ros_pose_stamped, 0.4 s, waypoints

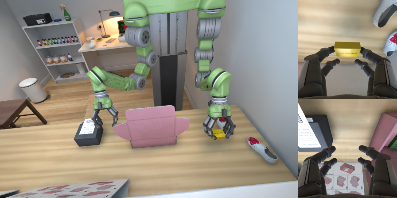R 418 -409 125, 38 0 -93, 0 100 0, 58, tips 19 -37 147, 18 37 147, -18 36 147, -18 -37 147. L 549 127 118, 43 1 -90, -2 100 0, 55, tips 18 35 147, 18 -36 147, -18 -28 146, -18 28 146. Base. Camera 922 -168 683, -77 -1 -64, 6 99 -9
right_pose: {position: {x: 0.4179, y: -0.4091, z: 0.1252}, orientation: {x: -0.001, y: 0.981, z: -0.002, w: 0.193}}
right_gripper: {position: 0.0575}
right_thumb: {thumb_x: 0.0185, thumb_y: -0.0368, thumb_z: 0.1469}
right_index: {index_x: 0.0184, index_y: 0.0367, index_z: 0.1465}
right_middle: {middle_x: -0.0184, middle_y: 0.0364, middle_z: 0.1465}
right_ring: {ring_x: -0.0184, ring_y: -0.0369, ring_z: 0.1467}
left_pose: {position: {x: 0.5487, y: 0.1273, z: 0.1184}, orientation: {x: -0.011, y: 0.975, z: 0.003, w: 0.222}}
left_gripper: {position: 0.0554}
left_thumb: {thumb_x: 0.0183, thumb_y: 0.0353, thumb_z: 0.1469}
left_index: {index_x: 0.0184, index_y: -0.0361, index_z: 0.1467}
left_middle: {middle_x: -0.0184, middle_y: -0.0282, middle_z: 0.1457}
left_ring: {ring_x: -0.0184, ring_y: 0.0284, ring_z: 0.1457}
base: {forward: 0.0000, left: 0.0000, turn_left: 0.000}

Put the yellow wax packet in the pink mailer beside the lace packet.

right_pose: {position: {x: 0.4177, y: -0.4090, z: 0.1254}, orientation: {x: -0.001, y: 0.982, z: -0.003, w: 0.191}}
right_gripper: {position: 0.0578}
right_thumb: {thumb_x: 0.0185, thumb_y: -0.0375, thumb_z: 0.1461}
right_index: {index_x: 0.0184, index_y: 0.0374, index_z: 0.1465}
right_middle: {middle_x: -0.0184, middle_y: 0.0367, middle_z: 0.1465}
right_ring: {ring_x: -0.0184, ring_y: -0.0367, ring_z: 0.1465}
left_pose: {position: {x: 0.4620, y: 0.0711, z: 0.1216}, orientation: {x: -0.011, y: 0.977, z: 0.001, w: 0.215}}
left_gripper: {position: 0.0413}
left_thumb: {thumb_x: 0.0182, thumb_y: 0.0319, thumb_z: 0.1463}
left_index: {index_x: 0.0184, index_y: -0.0307, index_z: 0.1462}
left_middle: {middle_x: -0.0184, middle_y: -0.0304, middle_z: 0.1462}
left_ring: {ring_x: -0.0184, ring_y: 0.0304, ring_z: 0.1459}
base: {forward: 0.0001, left: 0.0001, turn_left: 0.000}
